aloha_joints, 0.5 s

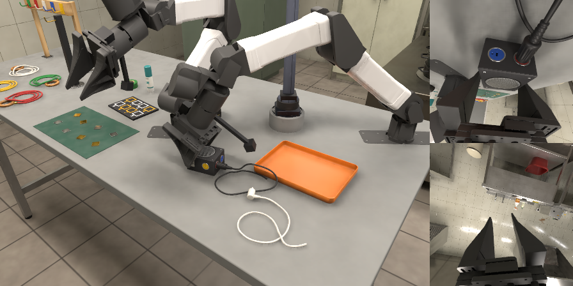R joints -34 -53 139 24 91 -26, 267 -468 219, 77 -54 -34, 39 82 -42, 40. L joints 70 52 53 49 72 -36, 218 -232 26, -16 -49 -86, 94 -35 3, 75. Camera 898 -97 488, -84 -11 -52, -11 99 -4
[1.229, 0.912, 0.919, 0.864, 1.248, -0.636, 1.00, -0.602, -0.922, 2.430, 0.415, 1.581, -0.457, 0.53]

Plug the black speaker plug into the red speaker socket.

[1.209, 0.803, 0.957, 0.960, 1.237, -0.658, 1.00, -0.602, -0.922, 2.430, 0.415, 1.581, -0.457, 0.53]
